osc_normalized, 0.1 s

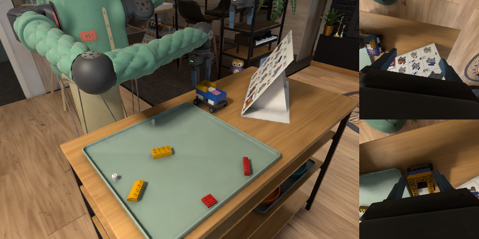R 487 322 102, 0 0 -100, -9 100 0, 72. L 438 600 301, 0 0 -100, 0 100 0, 110. Base. Camera 1260 -322 558, -69 46 -55, 57 82 -3

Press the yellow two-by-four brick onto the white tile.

[0.046, -0.078, 0.041, -0.002, 0.000, -0.028, -0.30, -0.002, 0.004, -0.002, 0.000, 0.000, 0.000, -1.00, 0.000, 0.000, 0.000]
